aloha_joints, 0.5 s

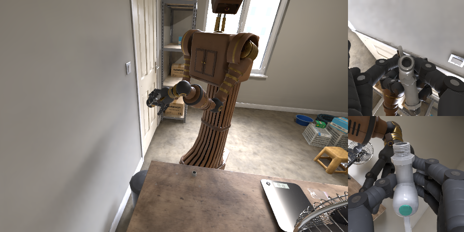R joints 5 -5 82 -60 79 114, 522 -11 1109, 21 80 56, 44 -59 68, 18, tips 0 -20 145, 23 16 147, 0 16 147, -23 16 147. L joints 20 -6 106 -130 100 -50, 565 18 1103, 20 -82 -54, 20 -50 84, 15, tips 0 18 144, 23 -82 144, 0 -15 146, -23 -78 145. Torso joints 871. Camera 1020 772 1491, -54 -68 -49, -80 60 4
[0.342, -0.097, 1.845, -2.264, 1.738, -0.868, 0.12, 0.000, 0.018, 0.144, 0.023, -0.082, 0.144, 0.000, -0.015, 0.146, -0.023, -0.078, 0.145, 0.090, -0.086, 1.424, -1.040, 1.383, 1.983, 0.14, 0.000, -0.020, 0.145, 0.023, 0.016, 0.147, 0.000, 0.016, 0.147, -0.023, 0.016, 0.147, 0.871]

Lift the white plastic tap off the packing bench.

[0.337, -0.090, 1.855, -2.259, 1.736, -0.862, 0.00, 0.000, 0.004, 0.139, 0.023, -0.082, 0.144, 0.000, 0.006, 0.137, -0.023, -0.078, 0.144, 0.081, -0.089, 1.436, -1.045, 1.386, 1.988, 0.03, 0.000, 0.003, 0.135, 0.023, 0.003, 0.142, 0.000, 0.002, 0.142, -0.023, 0.002, 0.142, 0.871]
